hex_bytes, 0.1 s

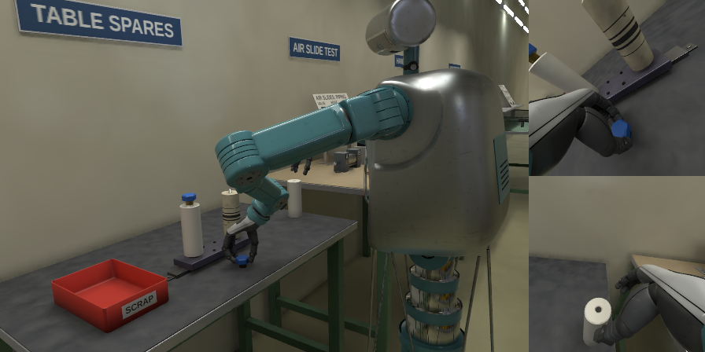R 128 285 1572, -41 90 -17, -39 0 92, 80, tips 15 -1 124, 21 94 125, 4 94 125. L -83 446 1086, 0 100 0, 94 0 -33, 31, tips 15 -22 124, 21 -68 125, 4 -69 125. Camera 472, -1 19 98, 100 5 0

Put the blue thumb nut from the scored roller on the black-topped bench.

8008008008008008002B2800800800800800800800800800800800800800800800A908008008008008008008037F1800
